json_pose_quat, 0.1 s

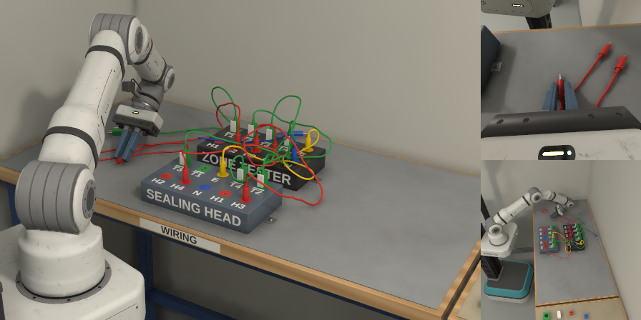R 458 352 15, -71 -22 -67, -30 95 0, 12. Base. Camera -534 -1001 805, 65 63 -43, 70 -71 2
{"arm": {"position": [0.458, 0.352, 0.015], "rotation": [0.400, 0.140, -0.904, 0.062], "gripper": 0.012}, "base": [0.000, 0.000, 0.000]}

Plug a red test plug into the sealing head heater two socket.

{"arm": {"position": [0.458, 0.352, 0.013], "rotation": [0.399, 0.139, -0.904, 0.064], "gripper": 0.000}}
